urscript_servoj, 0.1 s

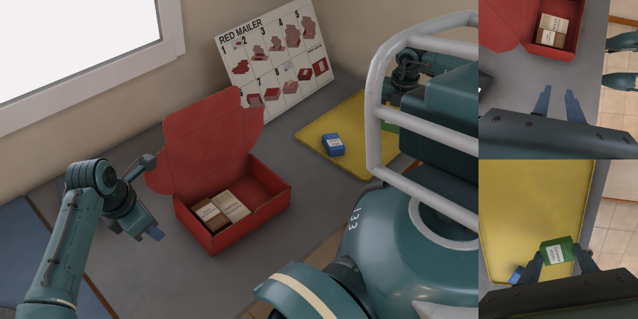R joints 71 83 -72 95 -93 90 -103, 403 -494 88, 0 -1 -100, -91 -42 1, 59. L joints 87 66 -79 107 108 -84 -49, 432 245 163, 0 -38 -93, -100 0 0, 28. Torso joints 298. Base. Camera -74 416 836, 57 -44 -69, -61 -79 -1
servoj([1.2457, 1.4462, -1.2643, 1.6616, -1.6213, 1.5643, -1.7896]) # right
rq_move(119) # right
servoj([1.5203, 1.1451, -1.3717, 1.8636, 1.8831, -1.4665, -0.8474]) # left
rq_move(191) # left
set_torso([0.298])
set_base([0.000, 0.000, 0.0000])

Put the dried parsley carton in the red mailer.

servoj([1.2785, 1.4029, -1.2280, 1.7564, -1.6179, 1.6387, -1.7955]) # right
rq_move(134) # right
set_base([0.000, 0.000, 0.0004])
